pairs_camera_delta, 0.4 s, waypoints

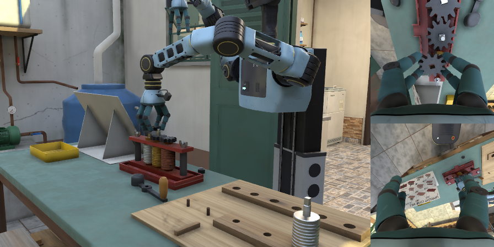R -27 -387 1424, 0 99 15, 31 14 -94, 112, tips 19 -66 131, 19 66 131, -19 66 131, -19 -66 131. L -114 11 1225, 0 99 15, -73 10 -68, 36, tips 19 26 131, 19 -26 131, -19 -26 131, -19 26 131. Base. Camera 363, 0 -99 -15

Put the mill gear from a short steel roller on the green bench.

R: position x=+1 y=+0 z=+0 rotation rx=+0.0 ry=+0.0 rz=+0.1 | L: position x=+67 y=+8 z=+73 rotation rx=+0.0 ry=+0.0 rz=-0.1 grip=-15 thumb thumb_x=+0 thumb_y=-14 thumb_z=-4 index index_x=+0 index_y=+23 index_z=-8 middle middle_x=+0 middle_y=+22 middle_z=-7 ring ring_x=+0 ring_y=-22 ring_z=-7 | base forward=+0 left=+0 turn_left=+0.0
